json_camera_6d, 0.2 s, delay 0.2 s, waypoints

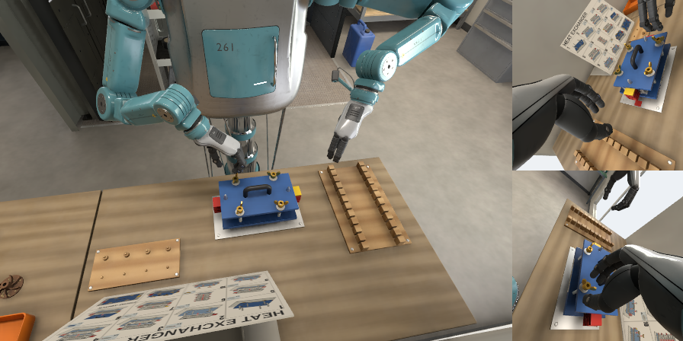R -79 -14 728, -2 62 79, 97 21 -15, 31, tips 15 24 124, 24 70 126, 7 70 125. L 216 -55 708, -2 62 78, 43 -70 57, 32, tips 15 -23 124, 24 -70 125, 7 -70 125. Base. Camera 733, 2 -62 -79
{"right": {"position": [-0.079, -0.014, 0.728], "rotation": [0.256, -0.757, 0.601, 0.966, 0.211, -0.147], "gripper": 0.031, "thumb": [0.015, 0.024, 0.124], "index": [0.024, 0.070, 0.126], "middle": [0.007, 0.070, 0.125]}, "left": {"position": [0.216, -0.055, 0.708], "rotation": [-0.904, -0.345, 0.251, 0.427, -0.702, 0.570], "gripper": 0.032, "thumb": [0.015, -0.023, 0.124], "index": [0.024, -0.070, 0.125], "middle": [0.007, -0.070, 0.125]}, "base": [0.000, 0.000, 0.000]}

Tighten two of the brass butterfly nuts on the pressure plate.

{"right": {"position": [-0.090, -0.024, 0.727], "rotation": [0.315, -0.745, 0.588, 0.949, 0.262, -0.177], "gripper": 0.032, "thumb": [0.015, 0.023, 0.124], "index": [0.024, 0.070, 0.125], "middle": [0.007, 0.070, 0.125]}, "left": {"position": [0.216, -0.055, 0.708], "rotation": [-0.904, -0.345, 0.252, 0.426, -0.702, 0.570], "gripper": 0.032, "thumb": [0.015, -0.023, 0.124], "index": [0.024, -0.070, 0.125], "middle": [0.007, -0.070, 0.125]}, "base": [0.000, 0.000, 0.000]}
